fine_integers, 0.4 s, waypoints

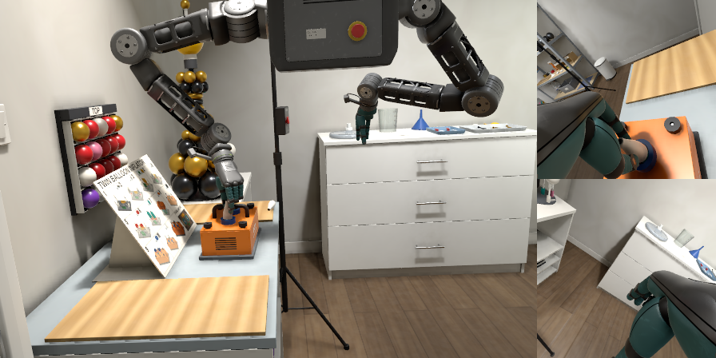R 370 -138 254, 0 0 -100, 100 -1 0, 96, tips 15 -12 123, 21 106 124, 4 106 125, -13 107 122. L -69 309 131, 0 1 -100, 85 52 0, 7, tips 15 -30 124, 16 -61 125, 7 -44 66, -10 -41 58. Base. Camera -1239 100 476, 97 7 -22, 6 -100 -6
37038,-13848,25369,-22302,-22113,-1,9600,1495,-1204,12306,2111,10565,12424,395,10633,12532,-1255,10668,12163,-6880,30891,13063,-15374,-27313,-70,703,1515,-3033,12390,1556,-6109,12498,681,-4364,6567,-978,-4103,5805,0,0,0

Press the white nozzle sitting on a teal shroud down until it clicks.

37022,-13899,25377,-22304,-22113,4,9600,1492,-1200,12307,2112,10562,12425,393,10631,12533,-1256,10666,12164,-6767,30933,11534,-15322,-27333,-28,0,1826,-5920,11271,2078,-3245,11195,682,-4465,6321,-978,-4198,5614,-24,-2,0
